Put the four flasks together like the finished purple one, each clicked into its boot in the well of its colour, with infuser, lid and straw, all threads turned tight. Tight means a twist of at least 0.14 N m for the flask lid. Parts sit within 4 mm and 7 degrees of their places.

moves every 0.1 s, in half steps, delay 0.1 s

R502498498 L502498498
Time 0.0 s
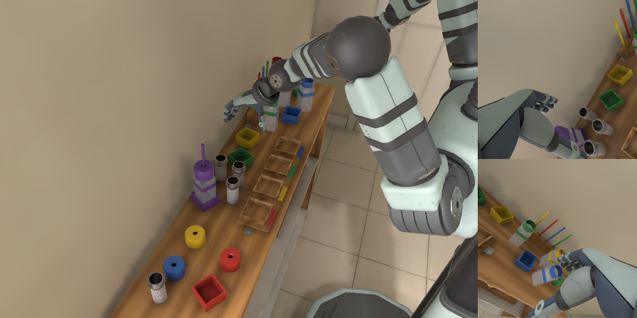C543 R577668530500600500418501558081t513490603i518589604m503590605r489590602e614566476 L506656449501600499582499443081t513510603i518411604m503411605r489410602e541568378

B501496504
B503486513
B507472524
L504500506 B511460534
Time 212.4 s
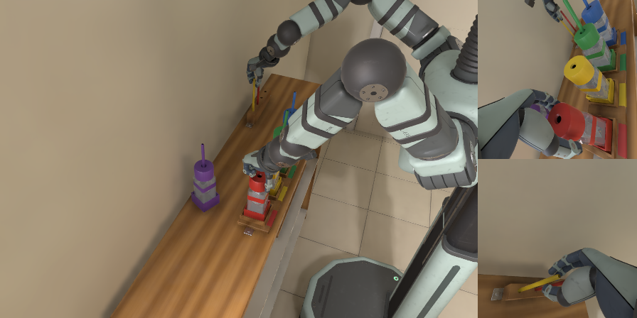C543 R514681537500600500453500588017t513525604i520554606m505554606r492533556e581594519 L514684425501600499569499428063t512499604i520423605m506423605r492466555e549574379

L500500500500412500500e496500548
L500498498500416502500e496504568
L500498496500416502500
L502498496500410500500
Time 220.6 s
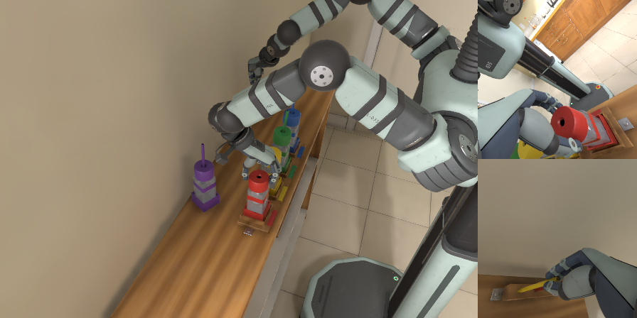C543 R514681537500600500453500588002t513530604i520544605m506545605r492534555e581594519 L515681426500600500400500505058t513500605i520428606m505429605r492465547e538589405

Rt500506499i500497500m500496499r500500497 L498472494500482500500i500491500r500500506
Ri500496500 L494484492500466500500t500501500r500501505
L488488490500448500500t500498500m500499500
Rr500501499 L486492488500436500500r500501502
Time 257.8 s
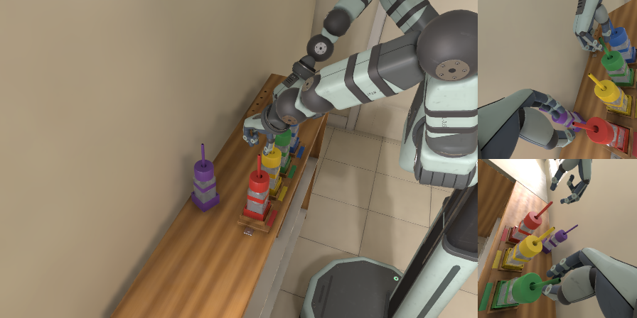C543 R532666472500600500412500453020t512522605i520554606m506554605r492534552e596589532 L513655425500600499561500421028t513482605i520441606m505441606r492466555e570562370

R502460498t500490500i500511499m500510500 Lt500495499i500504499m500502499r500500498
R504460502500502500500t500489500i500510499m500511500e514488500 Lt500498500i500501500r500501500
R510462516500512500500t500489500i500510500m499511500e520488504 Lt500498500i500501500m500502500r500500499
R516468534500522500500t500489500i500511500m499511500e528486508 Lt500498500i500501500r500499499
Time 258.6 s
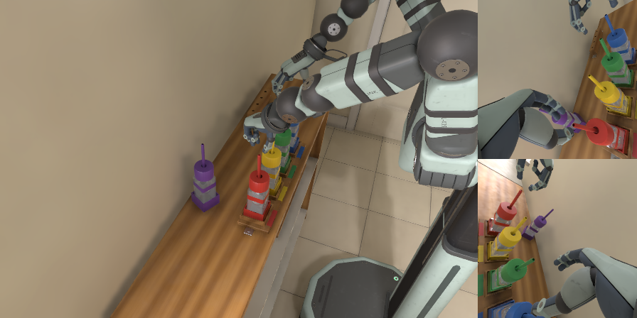C543 R538657489500600500400500492071t512497605i520580605m505579605r492534555e609583536 L513655425500600500561500421023t513479604i520443605m506443605r492466555e570562370

R538540582502562500500t501501500e512504510
R536540576502558500500e504504506
R528532558500544500500t500501500e500504502
R518518536500528500500
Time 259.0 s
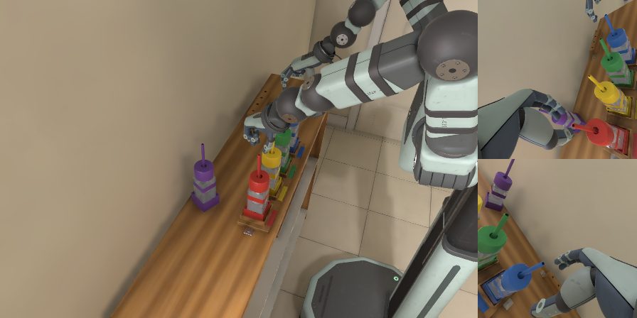C543 R546665505500600500405500532071t513498605i520580605m505580605r492534555e611584537 L513655425500600500561500421024t513479604i520443605m506443605r492466555e570562370

R510508518500514500500
hold
R502500498
hold
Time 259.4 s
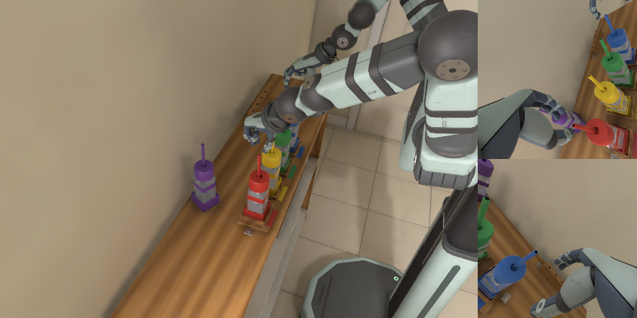C543 R547666507500600500407500538070t512498605i520580605m505580605r492534555e611584537 L513655425500600500561500421024t513479604i520443605m506443605r492466555e570562370

hold
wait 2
R502500496
hold
hold
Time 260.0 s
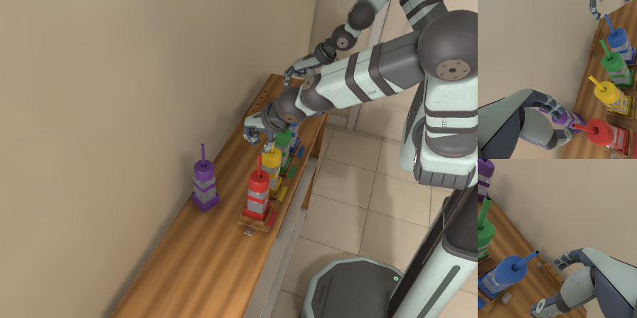C543 R547666507500600500407500538070t512498605i520580605m505580605r492534555e610584537 L513655425500600500561500421024t513479604i520443605m506443605r492466555e570562370

hold
L504512500t500499500i500502500m500501500
R502498500 L504526500t500497500
L504530500502498500500t500496500r500500498
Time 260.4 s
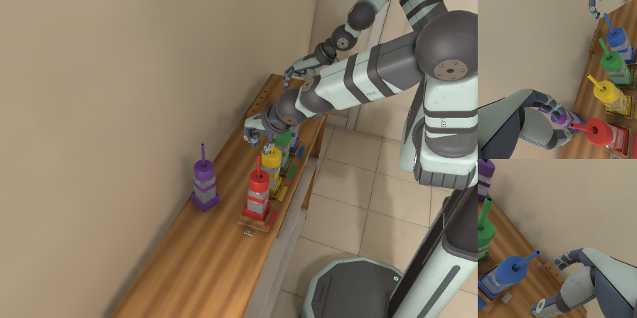C543 R547666507500600500407500538070t512498605i520580605m505580605r492534555e610584537 L513657425500600500561500421022t513478604i520444605m506443605r492466555e568563370

L502528500t500499500m500499500r500500501
L502528498500500500500m500500501r500500501
L502528498
L502522498
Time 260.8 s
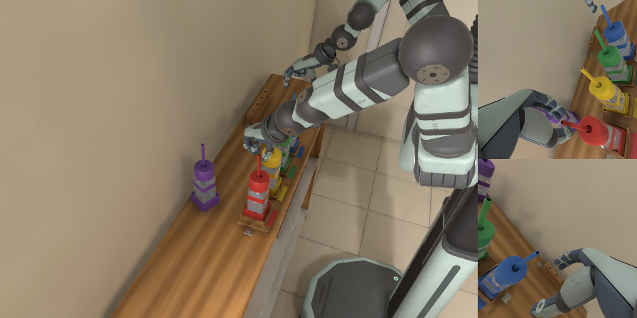C543 R546666507500600500407500538070t512498605i520580605m505580605r492534555e610584537 L513664425500600500562500421020t513477604i520444605m506443606r492466556e563565371

L502514500
L504506500
hold
hold
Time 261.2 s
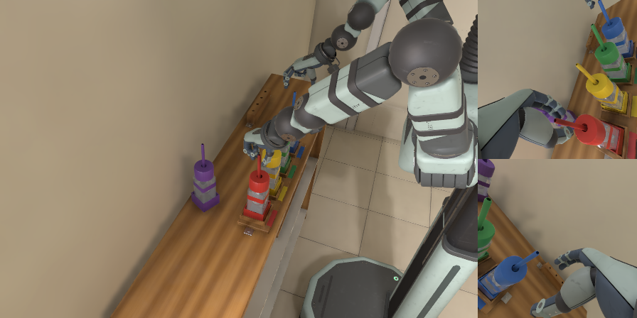C543 R546666507500600500407500538070t512498605i520580605m505580605r492534555e610584537 L513666425500600500562500421020t513477604i520444605m506444606r492466556e562566371

hold
hold
hold
L500500498
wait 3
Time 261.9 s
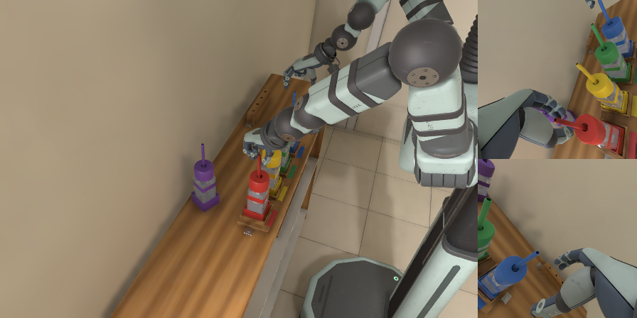C543 R546666507500600500407500538070t512498605i520580605m505580605r492534555e610584537 L513666425500600500562500421020t513477604i520444605m506444606r492466556e562566371

Lt500497500i500503500m500505499
Lt500496500i500505500m500506499
Lt500496500i500505500m500506500
Lt500496500i500505500m500505500
Lt500496500i500505500m500505500
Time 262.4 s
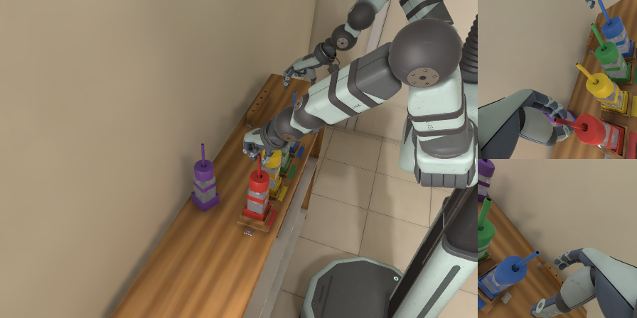C543 R546666507500600500407500538070t512498605i520580605m505580605r492534555e610584537 L513666425500600500562500421010t513473604i520450605m506450605r492466556e562566371

Lt500496500i500505500m500505500
Lt500496500i500506500m500505500
Lt500496500i500506500m500505500
Lt500498499i500501499m499501499
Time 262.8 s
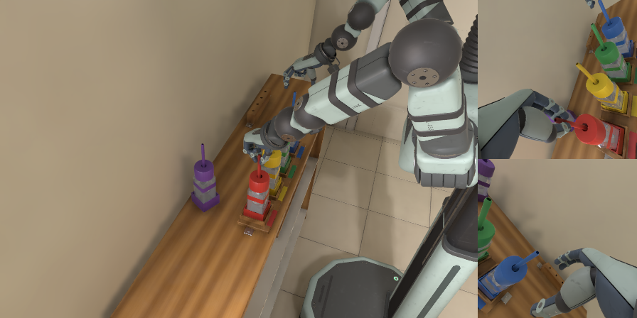C543 R546666507500600500407500538070t512498605i520580605m505580605r492534555e610584537 L513666425500600500562500421002t513470605i520456606m506455606r492466556e562566371

Lt500496498m499501498r500500498
Lt500494498i499500499m499503498
Lt500494499i499503500m500504499r500500497
hold
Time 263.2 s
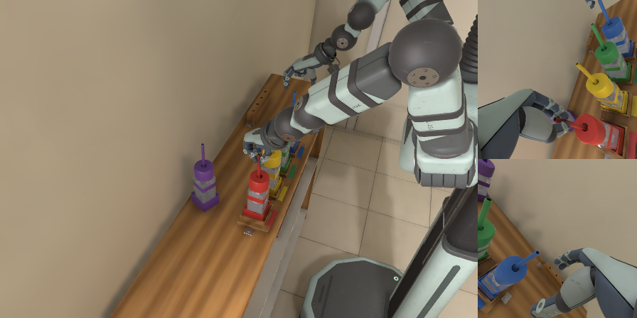C543 R546666507500600500407500538070t512498605i520580605m505580605r492534555e610584537 L513666425500600500562500421000t513468604i520455606m505456605r492466554e562566371

hold
Lr500499498
hold
L504496500
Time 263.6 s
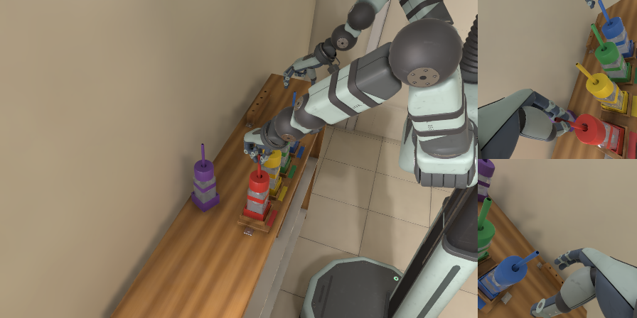C543 R547666507500600500407500538070t512498605i520580605m505580605r492534555e610584537 L513666425500600500562500421000t513469605i520456606m505456606r492465551e562566371

L506496500
L508500500
hold
L504500498
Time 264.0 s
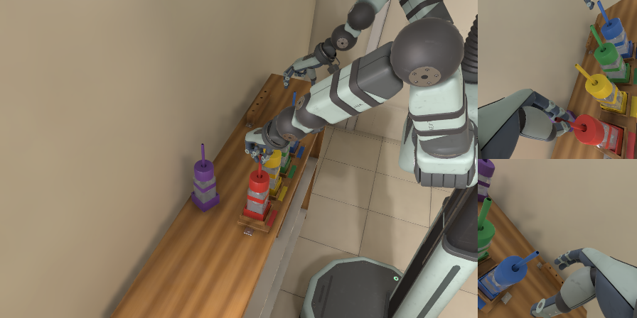C543 R547666507500600500407500538070t512498605i520580605m505580605r492534555e610584537 L514666425500600500562500421000t513469605i520456606m505456606r492465551e562565371

hold
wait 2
L502500500t500497499i500501499m500501499
Lt500499500i500501500m500501500
L502502500t500501500i500499500m500499500
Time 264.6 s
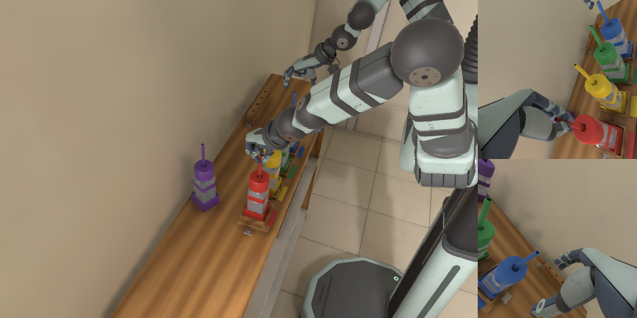C543 R547666507500600500407500538070t512498605i520580605m505580605r492534555e610584537 L514666425500600500562500421001t513469605i520456606m505456606r492465551e562565371

Lt500501500m500499500
L504504498t500501500i499499500m500498500
Lt500501500i500495501
L502502498t500505499i500491500m500494500
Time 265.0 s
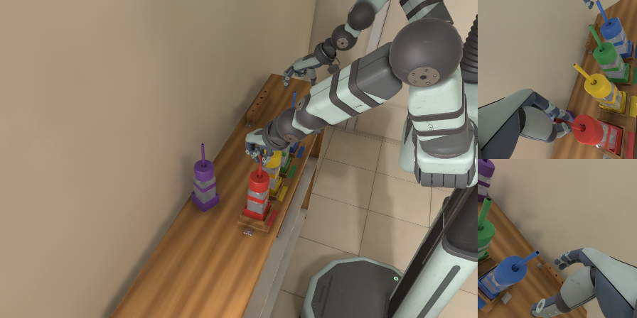C543 R546666507500600500407500538070t512498605i520580605m505580605r492534555e610584537 L514667425500600500562500421003t512471605i519457606m505454606r492465551e562566371

Lt500508499i501484499m500489499r500501502
L502484500t500510500i500484499m500488500r500501503
L502468500t500510500i500488499m500489500r500501504
L504460500t500510500i500491500m500490500
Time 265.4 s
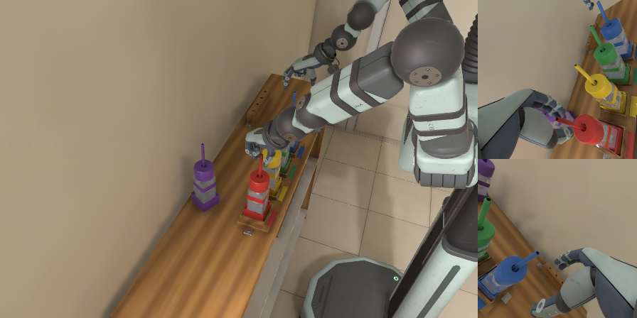C543 R546666507500600500407500538070t512498605i520580605m505580605r492534555e610584537 L514664425500600500562500421028t512481605i520440605m506441605r492466554e564565371

L504458500t500511500i500492500m500490500
L502454500t500507500e522494478
L502452500t500503500e498526422
L502450500500500498500m500499500e477552392
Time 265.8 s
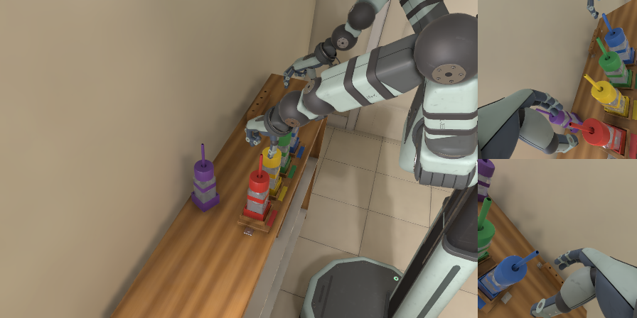C543 R547666507500600500407500538070t512498605i520580605m505580605r492534555e610584537 L514654426500600500562500421045t512490604i520432605m506432605r492466555e568565363

L502448496e478554412
L500454496e488534452
L502462500e494518476
L504476502e496508490
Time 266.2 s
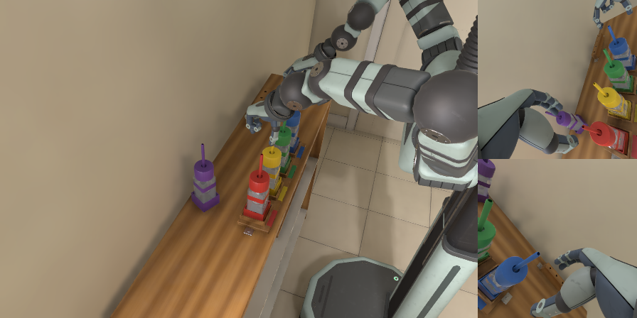C543 R546666506500600500407500538070t512498605i520580605m505580605r492534555e610584537 L514644425501600500562500422045t512490604i520432605m506432605r492466555e566573349

hold
hold
L502500500
hold
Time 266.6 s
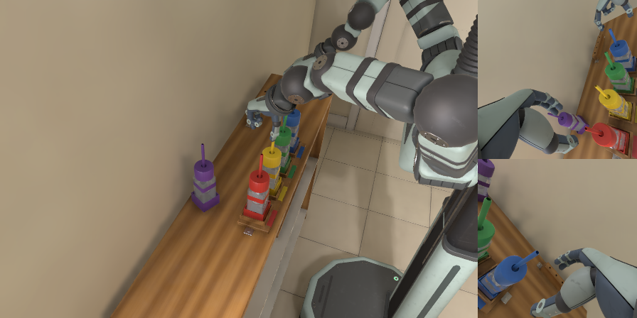C543 R546666507500600500407500538070t512498605i520580605m505580605r492534555e610584537 L514643425501600500562500422045t512490604i520432605m506432605r492466555e565573349

hold
hold
L504500502
hold
hold
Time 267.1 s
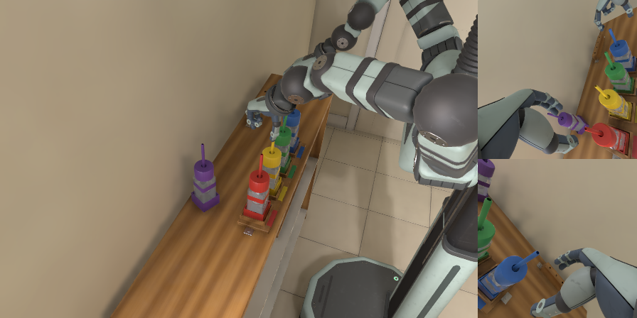C543 R546666507500600500407500538070t512498605i520580605m505580605r492534555e610584537 L514644426500600500562500421045t512490604i520432605m506432605r492466555e565573349

hold
R504476500
R504452500
R504438500
R504436500
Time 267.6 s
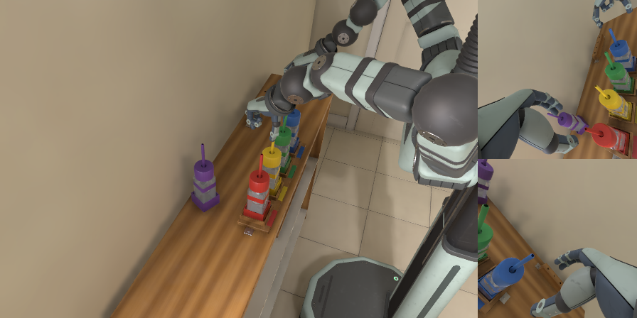C543 R547660507500600500407500538070t512498605i520580605m505580605r492534555e615581536 L514644426501600500562500421045t512490604i520432605m506432605r492466555e565573349

R502454500
R500474498
R500490500
R502496500
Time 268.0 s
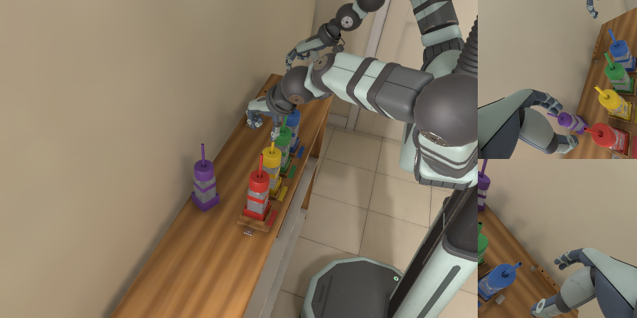C543 R546651507500600500407500537070t512498605i520580605m505580605r492534555e618578535 L514644426500600500562500421045t512490604i520432605m506432605r492466555e565573349

hold
hold
hold
hold
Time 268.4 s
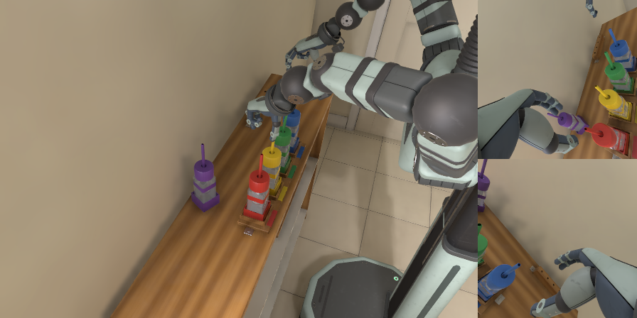C543 R547651507500600500407500538070t512498605i520580605m505580605r492534555e618578535 L514644426500600500562500421045t512490604i520432605m506432605r492466555e565573349

R494502482502490500500t500503500i500497500m500496500
R484506458502480500500t500506500i500494500m500493500
R474510428500466500500t500509500i500491500m500490500e456504484
R464514402500458500500t500510500i500490500m500489500e442506476
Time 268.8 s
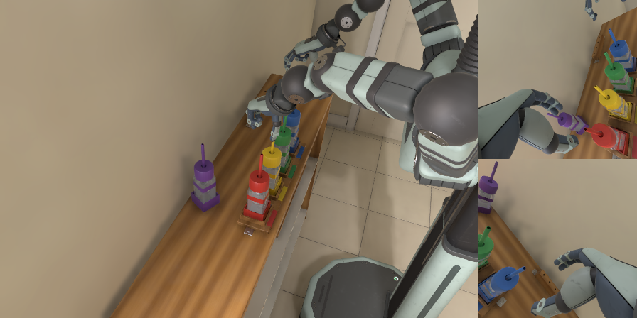C543 R544652501500600501404500528062t513502605i520576605m505575605r492534555e613578533 L514644426500600500562500421045t512490604i520432605m506432605r492466555e565573349

R459512390500464500500t500511500i500489500m500489500e430500454
R459508390500476500500t500510500i500489500m500489500
R470508410498488500500t500510500i500490500m500495500
R482508440t500508500i500495500m500495500
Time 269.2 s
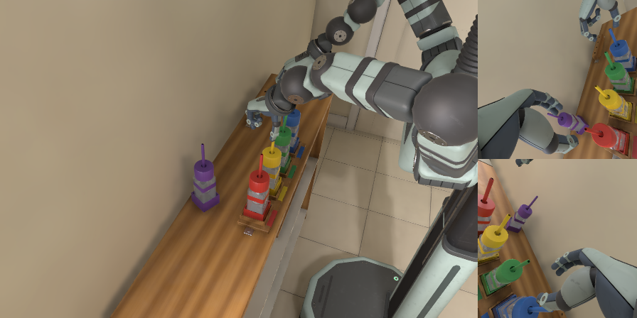C543 R535655478500600501400500505036t513514605i520563606m505562605r492534555e599577521 L514644426500600500562500421045t512490604i520432605m506432605r492466555e565573349

R492506474500498502500t500503500i500497500
R500502496500498502500i500498500m500499500
R504498504t500504499i500496499m500498499r500500499
Rt500502500i500499500m500499500r500500501
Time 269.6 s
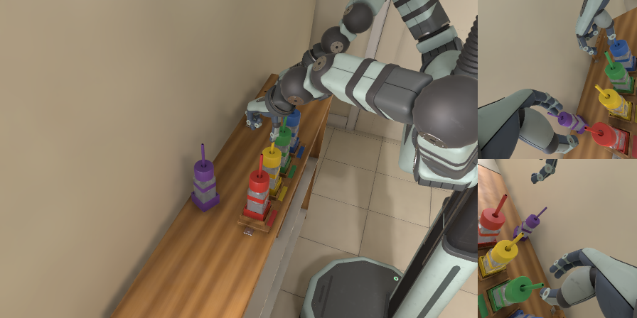C543 R533656473500600501400500503027t513519605i520558606m505559605r492534555e596577518 L514644425500600500562500421045t512490604i520432605m506432605r492466555e565573349

hold
Rr500500501
R502506500t500501500i500499500
R502516500498500500500t500505499i500497499m500498499r500500499
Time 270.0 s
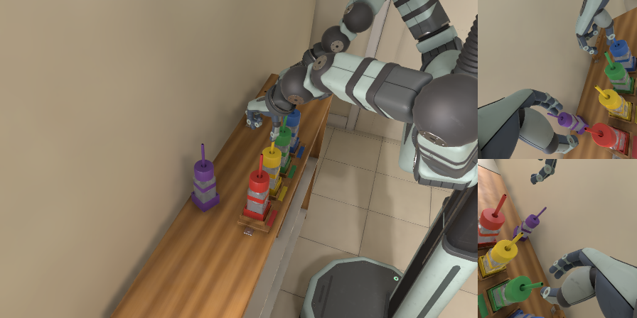C543 R533656473500600501400500503024t513521605i520557606m505558605r492534556e596577518 L514644425501600500562500421045t512490604i520432605m506432605r492466555e565573349

R502524500t500502500i500499500m500499500
R502526502m500498500
R504528502t500499500
R504530500r500500501
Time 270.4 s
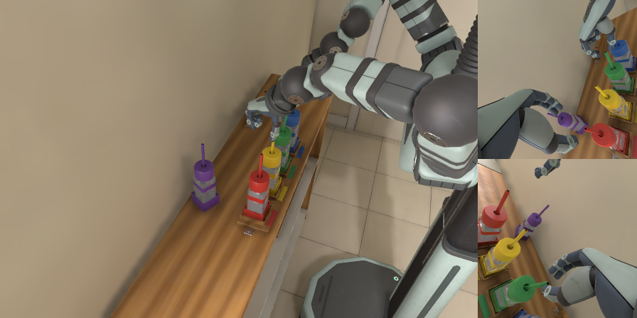C543 R533661473500600500400500503021t513523605i520556605m505556605r492534555e593579518 L514644425501600500562500421045t512490604i520432605m506432605r492466555e565573349

R502526500
R502518500
R502510502
hold
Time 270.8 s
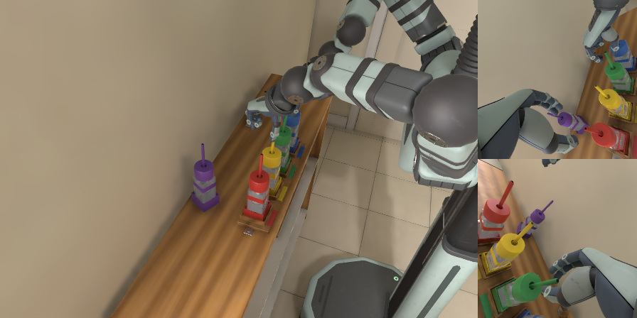C543 R533666472500600500400500503021t513523604i520556606m505556605r492534556e591581518 L514644425501600500562500421045t512490604i520432605m506432605r492466555e565573349

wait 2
R504498500
Rt500501500i500498500m500499500
Rt500505500i500494500m500495500
hold
